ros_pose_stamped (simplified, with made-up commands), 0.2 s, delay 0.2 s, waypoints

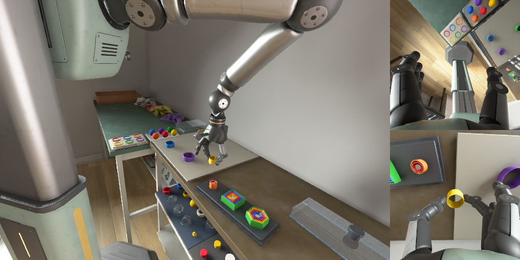R 244 -403 76, 2 1 -100, 62 78 2, 29, tips 0 -24 144, 23 78 145, 0 23 146, -23 81 144. L 394 115 441, 0 0 -100, 0 -100 0, 126, tips 0 76 145, 23 -74 147, 0 -74 147, -23 -74 147. Camera -372 -467 435, 91 21 -36, 24 -97 4
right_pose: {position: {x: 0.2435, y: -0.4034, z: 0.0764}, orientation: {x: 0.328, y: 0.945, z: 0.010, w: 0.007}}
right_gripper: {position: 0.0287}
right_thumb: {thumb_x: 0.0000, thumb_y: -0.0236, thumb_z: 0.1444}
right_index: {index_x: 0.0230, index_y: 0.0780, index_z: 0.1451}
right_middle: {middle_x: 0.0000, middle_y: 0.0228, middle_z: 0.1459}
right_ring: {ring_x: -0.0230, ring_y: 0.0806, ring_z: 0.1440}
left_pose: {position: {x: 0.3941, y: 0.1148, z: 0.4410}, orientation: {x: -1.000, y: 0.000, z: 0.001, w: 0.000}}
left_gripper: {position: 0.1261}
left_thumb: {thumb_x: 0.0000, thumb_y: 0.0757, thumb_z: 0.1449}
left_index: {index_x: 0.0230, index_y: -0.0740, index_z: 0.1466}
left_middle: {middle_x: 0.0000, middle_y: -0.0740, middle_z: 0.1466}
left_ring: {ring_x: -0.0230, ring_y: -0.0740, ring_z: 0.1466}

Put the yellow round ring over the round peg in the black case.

right_pose: {position: {x: 0.1633, y: -0.4190, z: 0.0745}, orientation: {x: 0.340, y: 0.940, z: 0.011, w: 0.005}}
right_gripper: {position: 0.0140}
right_thumb: {thumb_x: 0.0000, thumb_y: -0.0154, thumb_z: 0.1420}
right_index: {index_x: 0.0230, index_y: 0.0777, index_z: 0.1453}
right_middle: {middle_x: 0.0000, middle_y: 0.0119, middle_z: 0.1426}
right_ring: {ring_x: -0.0230, ring_y: 0.0787, ring_z: 0.1451}
left_pose: {position: {x: 0.3942, y: 0.1152, z: 0.4409}, orientation: {x: -1.000, y: -0.008, z: 0.001, w: 0.000}}
